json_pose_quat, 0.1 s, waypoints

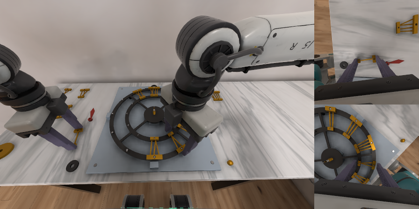R 301 -61 52, 1 0 -100, -86 -52 0, 77. L 326 286 21, 0 0 -100, 97 23 0, 67. Base. Head 0 46. Camera 151 0 357, 70 0 -72, 0 -100 0
{"right": {"position": [0.301, -0.061, 0.052], "rotation": [0.000, -0.871, 0.492, -0.004], "gripper": 0.077}, "left": {"position": [0.326, 0.286, 0.021], "rotation": [0.000, 0.622, 0.783, 0.000], "gripper": 0.067}, "base": [0.000, 0.000, 0.000], "head": [-0.001, 0.800]}

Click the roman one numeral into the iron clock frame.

{"right": {"position": [0.327, -0.086, 0.076], "rotation": [-0.002, -0.873, 0.487, 0.002], "gripper": 0.082}, "left": {"position": [0.343, 0.258, 0.066], "rotation": [-0.002, 0.627, 0.779, -0.001], "gripper": 0.057}, "head": [-0.014, 0.793]}
